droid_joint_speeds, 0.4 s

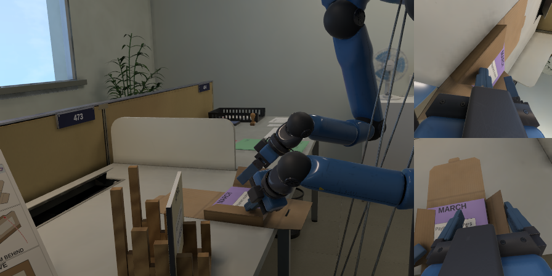R joints -29 -29 133 -37 -78 55, 374 -203 822, 63 -32 -70, -45 -89 0, 94. L joints -16 -15 116 40 -68 36, 397 -15 793, 31 -71 -63, 25 -58 77, 0. Torso joints 608. Base. Camera 563 948 1176, -6 -98 -20, -100 7 -4

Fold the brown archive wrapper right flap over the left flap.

[-0.04, 0.32, -0.05, 0.20, -0.36, -0.16, 0.00, 0.00, 0.00, 0.00, 0.00, 0.00, 0.00, 1.00, 0.000, 0.000, 0.000, 0.000]
